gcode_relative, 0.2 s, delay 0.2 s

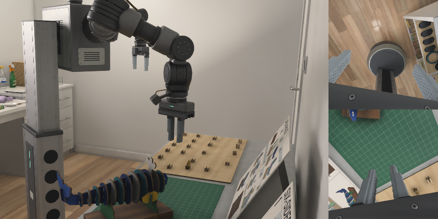R 93 -694 194, -1 -1 -100, -26 97 0, 24. L 500 168 333, 0 0 -100, 0 -100 0, 110. Base. Camera -604 -1583 515, 58 79 -20, 81 -59 3

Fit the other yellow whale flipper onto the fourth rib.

T1 G91 G1 X34.3 Y27.4 Z-18.3 A-0.2 B0.1 C3.9 S23.9
